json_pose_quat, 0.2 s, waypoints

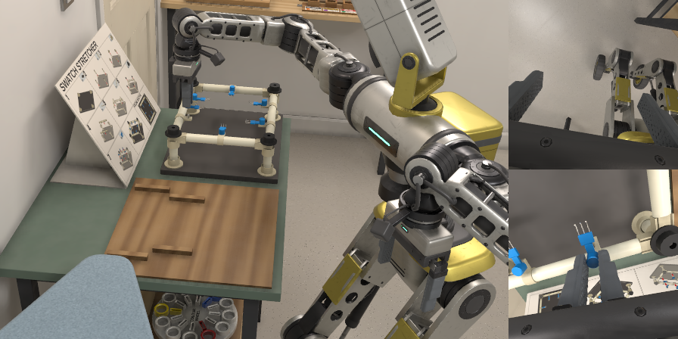R 321 -547 153, 0 0 -100, 54 84 0, 14. L 239 296 223, 0 0 -100, 0 -100 0, 110. Base. Camera 814 922 920, -36 -77 -53, -92 40 5
{"right": {"position": [0.321, -0.547, 0.153], "rotation": [0.001, -0.279, -0.960, 0.001], "gripper": 0.014}, "left": {"position": [0.239, 0.296, 0.223], "rotation": [0.000, 1.000, 0.001, 0.000], "gripper": 0.110}, "base": [0.000, 0.000, 0.000]}

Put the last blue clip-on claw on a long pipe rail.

{"right": {"position": [0.320, -0.546, 0.142], "gripper": 0.000}}
